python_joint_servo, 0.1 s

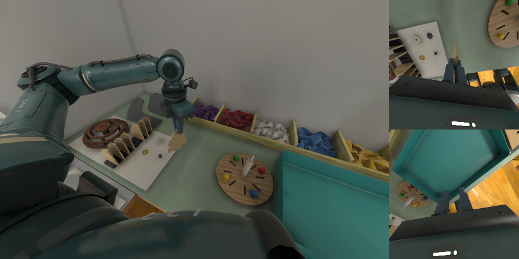R joints 145 74 -125 114 -70 101 -112, 360 -357 1102, -1 0 -100, -51 -86 0, 24. L joints 94 59 -83 121 97 -98 38, 379 232 1022, 0 0 -100, -41 -91 -1, 4. Torso joints 397. Base. Head 26 43. Camera 104 36 1330, 66 32 -68, 44 -90 0
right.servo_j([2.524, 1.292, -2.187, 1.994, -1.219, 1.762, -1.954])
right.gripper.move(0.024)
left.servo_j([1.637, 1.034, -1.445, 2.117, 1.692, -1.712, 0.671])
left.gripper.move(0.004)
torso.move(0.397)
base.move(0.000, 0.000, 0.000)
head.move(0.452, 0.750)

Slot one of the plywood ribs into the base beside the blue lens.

right.servo_j([2.526, 1.291, -2.185, 1.992, -1.216, 1.765, -1.954])
left.servo_j([1.697, 0.834, -1.473, 2.071, 1.733, -1.694, 1.195])
left.gripper.move(0.000)
torso.move(0.395)
head.move(0.450, 0.747)
